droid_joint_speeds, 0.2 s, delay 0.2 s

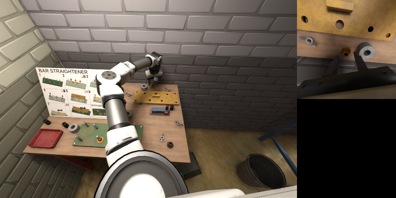R joints -21 94 103 69 89 75 122, 890 -128 55, 14 2 -99, -17 98 0, 45. Torso joints 641. Base. Camera 247 -10 629, 64 -9 -76, -13 -99 0

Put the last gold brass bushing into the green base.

[0.05, -0.09, 0.05, -0.09, 0.05, -0.07, 0.02, 0.59, 0.000, 0.000, 0.000, 0.00]
